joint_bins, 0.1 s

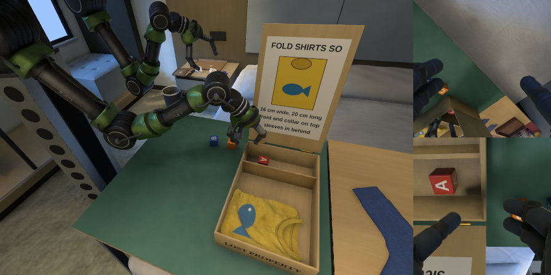R joints 2 26 95 -1 -75 -161, 690 -214 116, 12 19 -98, -96 29 -6, 46, tips 0 -32 145, 12 31 146, -12 30 146. L joints -23 18 135 -39 -97 -148, 548 121 275, 42 0 -91, 79 50 37, 84, tips 0 51 145, 12 -50 147, -12 -50 147. Torso joints 568. Base. Camera 603 -748 607, -7 75 -66, 100 3 -7

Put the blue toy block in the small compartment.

122 118 140 125 130 127 104 128 128 128 128 128 128 128 128 128 128 128 128 128 128 128 172 128 128 128 128 128 128 128 128 128 128 128 128 128
